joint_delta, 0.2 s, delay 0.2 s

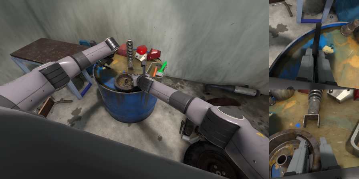R joints 62 -13 -88 41 -165 26 60, 617 159 44, 72 49 -50, 56 -83 -1, 26. L joints 66 25 -63 51 25 -90 -82, 625 394 81, 21 58 -79, 97 -25 7, 10. Torso joints 20. Camera 132 22 505, 62 19 -76, 28 -96 0

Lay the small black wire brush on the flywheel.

R498499502498498500498474 L483610503726566536319490
